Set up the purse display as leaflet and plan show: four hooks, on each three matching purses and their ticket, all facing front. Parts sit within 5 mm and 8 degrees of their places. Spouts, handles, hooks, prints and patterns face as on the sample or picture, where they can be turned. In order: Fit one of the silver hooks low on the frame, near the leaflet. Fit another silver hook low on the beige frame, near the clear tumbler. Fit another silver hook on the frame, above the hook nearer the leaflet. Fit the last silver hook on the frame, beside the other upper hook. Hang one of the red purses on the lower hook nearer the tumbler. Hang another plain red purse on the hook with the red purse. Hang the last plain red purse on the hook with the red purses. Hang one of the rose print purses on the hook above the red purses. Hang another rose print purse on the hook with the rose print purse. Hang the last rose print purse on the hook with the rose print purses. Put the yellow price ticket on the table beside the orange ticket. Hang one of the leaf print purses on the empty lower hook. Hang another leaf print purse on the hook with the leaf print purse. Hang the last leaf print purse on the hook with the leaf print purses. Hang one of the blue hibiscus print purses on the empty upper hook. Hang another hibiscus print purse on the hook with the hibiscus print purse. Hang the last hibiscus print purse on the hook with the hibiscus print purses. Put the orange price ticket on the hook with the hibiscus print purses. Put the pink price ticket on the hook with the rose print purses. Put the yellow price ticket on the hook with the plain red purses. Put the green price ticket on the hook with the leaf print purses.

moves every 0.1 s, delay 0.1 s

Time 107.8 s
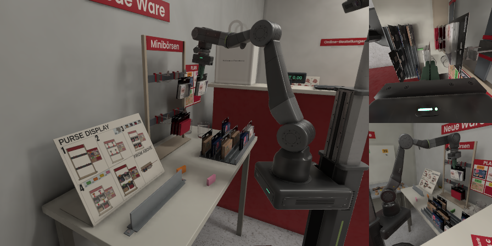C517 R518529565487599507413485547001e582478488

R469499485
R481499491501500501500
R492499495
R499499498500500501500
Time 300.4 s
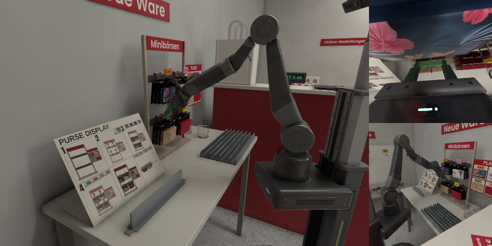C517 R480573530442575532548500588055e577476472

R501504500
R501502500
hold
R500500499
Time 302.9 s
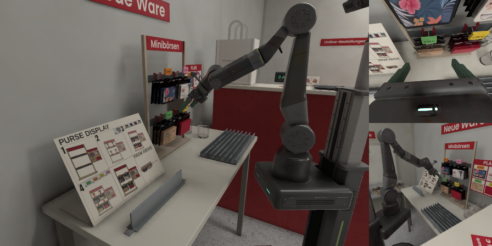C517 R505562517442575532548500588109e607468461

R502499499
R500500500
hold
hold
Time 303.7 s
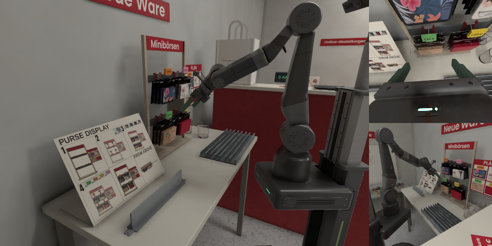C517 R506562516442575532548500588109e607468461

hold
hold
hold
hold
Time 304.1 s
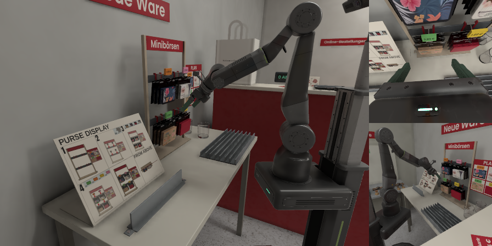C517 R506562516442575532548500588109e607468461

done
